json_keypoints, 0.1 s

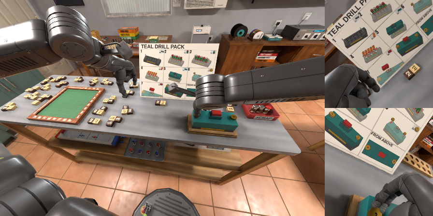R 464 -8 56, 0 1 -100, 99 -10 0, 15, tips 13 31 124, 22 61 126, 7 60 125, -10 43 56, -22 42 51. L 420 263 171, 0 0 -100, -100 0 0, 39, tips 15 -9 124, 15 -84 125, 7 -43 74, -10 -40 66, -22 -39 60. Base. Head 18 40. Camera 133 28 418, 64 24 -73, 31 -95 -4
{"right": {"points": [464.2, -8.7, 176.1, 446.7, -6.1, 56.2, 481.6, -9.6, 56.1], "thumb": [13.3, 30.7, 124.1], "index": [21.6, 61.2, 125.8], "middle": [6.7, 60.4, 124.8], "ring": [-9.9, 42.7, 55.6], "little": [-21.8, 41.5, 51.0]}, "left": {"points": [420.6, 262.5, 290.8, 390.9, 262.6, 170.9, 449.7, 262.5, 170.7], "thumb": [14.9, -9.5, 124.5], "index": [15.0, -83.5, 125.2], "middle": [6.6, -43.1, 73.6], "ring": [-10.2, -40.1, 65.8], "little": [-21.6, -38.6, 59.8]}, "base": [0.0, 0.0, 0.000], "head": [0.314, 0.700]}

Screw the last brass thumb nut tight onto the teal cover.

{"right": {"points": [463.9, -6.7, 176.1, 454.9, -3.2, 56.1, 473.4, -11.0, 56.1], "thumb": [21.4, 65.1, 108.9], "index": [19.9, 40.2, 117.6], "middle": [5.7, 46.7, 118.4], "ring": [-10.0, 42.9, 55.2], "little": [-21.2, 40.7, 51.7]}, "left": {"points": [420.6, 262.3, 290.7, 390.7, 262.5, 170.7, 449.9, 262.4, 170.6], "thumb": [14.9, -9.9, 124.5], "index": [15.0, -82.9, 125.2], "middle": [6.6, -43.6, 73.4], "ring": [-10.3, -40.1, 65.7], "little": [-21.4, -38.6, 59.9]}, "base": [0.1, 0.0, 0.000]}
